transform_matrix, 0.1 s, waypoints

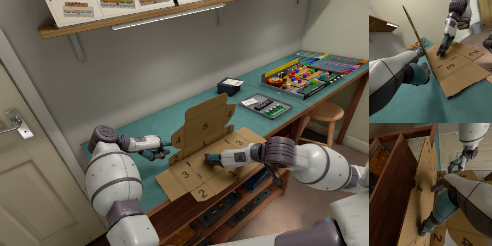R 609 62 820, 72 -33 -61, 46 88 6, 119, tips 21 -14 152, 28 126 155, 6 130 155. L 744 294 848, -3 -28 -96, 9 96 -28, 0, tips 34 -100 110, 35 -177 120, 8 -45 85. Base. Camera 159 499 1431, 72 -42 -56, -57 -82 -11
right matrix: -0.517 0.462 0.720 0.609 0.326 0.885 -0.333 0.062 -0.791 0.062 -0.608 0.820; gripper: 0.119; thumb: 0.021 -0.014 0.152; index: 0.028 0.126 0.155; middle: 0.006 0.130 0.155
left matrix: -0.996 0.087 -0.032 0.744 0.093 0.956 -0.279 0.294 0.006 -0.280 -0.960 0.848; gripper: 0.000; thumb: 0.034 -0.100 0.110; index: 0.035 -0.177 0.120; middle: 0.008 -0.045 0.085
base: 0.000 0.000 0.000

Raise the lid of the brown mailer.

right matrix: -0.518 0.470 0.715 0.608 0.307 0.882 -0.357 0.060 -0.799 0.034 -0.601 0.815; gripper: 0.107; thumb: 0.022 -0.014 0.152; index: 0.034 0.115 0.157
left matrix: -0.999 0.047 -0.013 0.696 0.049 0.984 -0.172 0.302 0.005 -0.172 -0.985 0.852; gripper: 0.001; thumb: 0.035 -0.101 0.110; index: 0.038 -0.178 0.119
